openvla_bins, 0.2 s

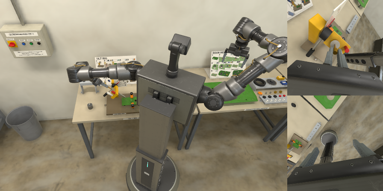R 578 -212 1199, -3 70 71, 88 36 -31, 110. L -324 -82 1600, 69 45 57, 46 35 -82, 15. Base. Camera 1341, 3 -70 -71

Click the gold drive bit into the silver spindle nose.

128 128 128 128 128 128 255 130 129 130 128 128 128 19 128 128 128
